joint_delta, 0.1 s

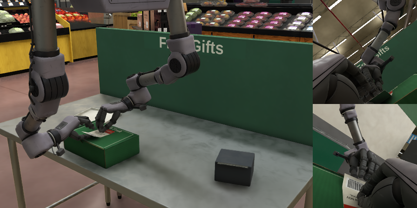R joints -15 6 86 80 -74 -97, 268 -89 893, 4 54 -84, 26 80 54, 0, tips 16 45 123, 21 53 126, 5 50 125, -11 51 122, -29 52 109. L joints 1 -2 51 97 -90 -128, 265 -25 907, 6 -86 -50, -3 50 -87, 19, tips 15 -28 124, 22 -63 126, 5 -62 125, -12 -62 122, -31 -63 110. Torso joints 697. Base. Camera -838 656 1423, 69 -65 -31, -69 -72 -2

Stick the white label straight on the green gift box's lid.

R504500490500502493500t500507498i499491497m500497499r500500500l500500500 L499500501500500501498t499499500i500500500m500500500r500500500l500500500 B500500500
